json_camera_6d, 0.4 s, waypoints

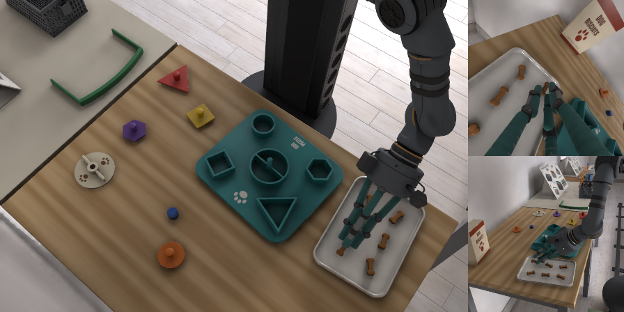R 243 175 982, -45 84 28, -42 8 -91, 19. Camera 996, -2 -47 -88
{"arm": {"position": [0.243, 0.175, 0.982], "rotation": [0.787, 0.530, -0.314, -0.416, 0.081, -0.906], "gripper": 0.019}}

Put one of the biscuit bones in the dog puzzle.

{"arm": {"position": [0.203, 0.139, 0.951], "rotation": [0.496, 0.758, -0.424, -0.580, -0.074, -0.811], "gripper": 0.000}}
